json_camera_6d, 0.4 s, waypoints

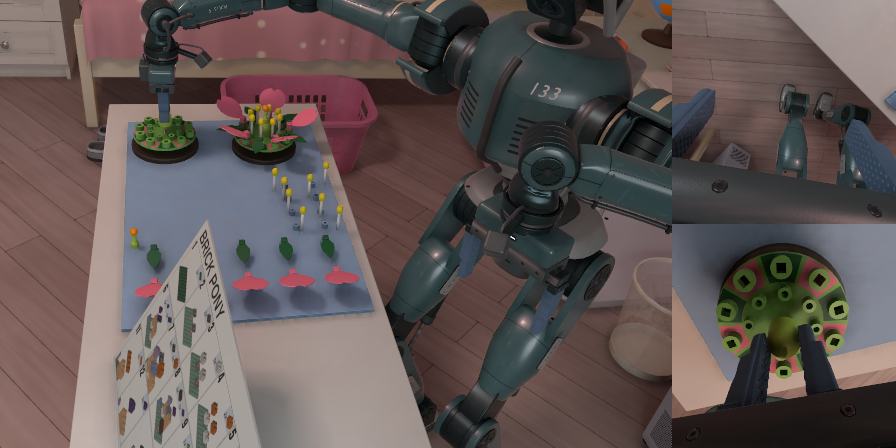R -360 -234 1494, -11 79 61, 14 62 -78, 25. L 210 89 901, -10 78 61, -63 -52 57, 110. Base. Camera 858, 10 -78 -61
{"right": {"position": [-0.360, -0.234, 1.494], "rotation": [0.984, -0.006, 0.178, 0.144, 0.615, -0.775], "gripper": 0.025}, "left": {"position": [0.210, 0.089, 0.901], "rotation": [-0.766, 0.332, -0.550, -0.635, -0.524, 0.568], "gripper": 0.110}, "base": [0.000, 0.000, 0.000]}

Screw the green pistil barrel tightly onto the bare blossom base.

{"right": {"position": [-0.363, -0.227, 1.500], "rotation": [0.984, -0.006, 0.178, 0.144, 0.615, -0.775], "gripper": 0.000}, "left": {"position": [0.210, 0.089, 0.901], "rotation": [-0.766, 0.332, -0.550, -0.635, -0.524, 0.568], "gripper": 0.110}, "base": [0.000, 0.000, 0.000]}
